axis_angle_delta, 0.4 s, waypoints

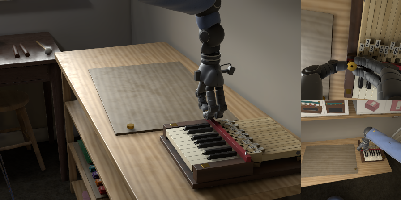R 824 -565 76, 0 0 -100, -3 -100 0, 12, tips 0 -19 158, 15 16 160, -15 15 159. Base. Camera 173 -1884 714, 30 88 -37, 94 -33 -1

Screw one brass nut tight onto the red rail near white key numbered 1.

position: 0.1 -0.1 0.0; rotation: 0.00 0.00 -1.00 45.5; gripper: 0.0; thumb: 0.0 1.0 -0.5; index: 0.0 -0.8 -0.4; middle: 0.0 -0.5 -0.2
base: 0.0 0.0 0.0
